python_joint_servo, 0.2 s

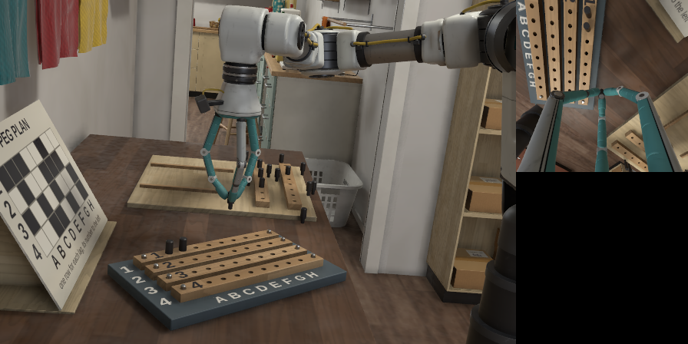R joints 78 33 -77 115 81 -100 153, 526 -59 102, -1 0 -100, 29 -96 0, 8, tips 0 -11 199, 8 5 199, -10 6 199. Torso joints 333. Base. Camera 471 1026 453, 1 -96 -27, -100 -3 9
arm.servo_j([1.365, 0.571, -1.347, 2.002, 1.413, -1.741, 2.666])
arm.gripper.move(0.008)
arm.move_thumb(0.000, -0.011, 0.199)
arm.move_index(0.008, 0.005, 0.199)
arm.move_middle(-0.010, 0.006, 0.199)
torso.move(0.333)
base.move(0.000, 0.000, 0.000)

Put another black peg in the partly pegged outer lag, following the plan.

arm.servo_j([1.385, 0.391, -1.364, 1.820, 1.383, -1.735, 2.662])
arm.gripper.move(0.000)
arm.move_thumb(0.000, -0.005, 0.197)
arm.move_index(0.000, 0.000, 0.196)
arm.move_middle(-0.002, 0.001, 0.196)
